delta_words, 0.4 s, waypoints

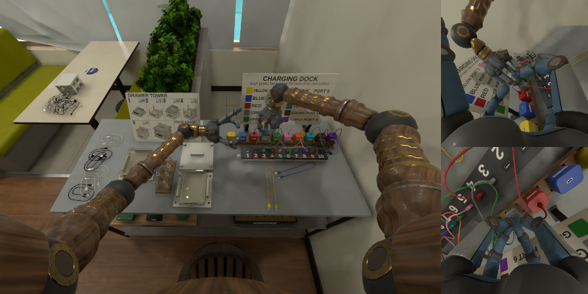R 270 782 673, 0 100 2, -7 -2 100, 1, tips 0 -9 178, 10 3 179, -3 11 179, -14 -3 180. L 101 678 588, 100 0 0, 0 0 -100, 40, tips 0 30 163, 146 0 157, 0 -30 163, -146 0 157. Base. Head 0 54. Camera 886, 0 81 58, 100 0 0

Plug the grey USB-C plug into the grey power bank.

R left 2 down 6 away 1 tipnear 2 tipright 2 close 1t500509495i485497492m503485491r519503489 L right 0 open 1t500500500i500500500m500500500r500500500 B500500500 E500500
